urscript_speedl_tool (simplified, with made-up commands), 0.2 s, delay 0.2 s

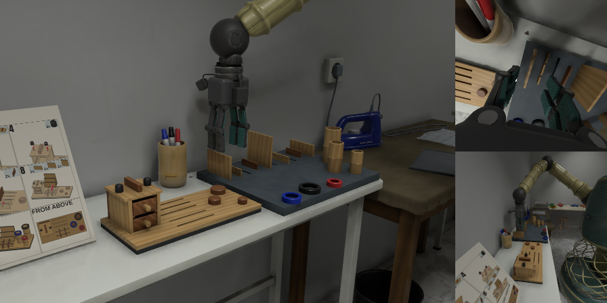R 5 270 1015, 0 100 0, 75 0 66, 53. Camera 377, 1 28 96, 100 -2 0

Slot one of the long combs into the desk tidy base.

speedl(in_tool([0.013, 0.020, 0.004, 0.00, 0.00, 0.00]), a=5)
rq_move(134)
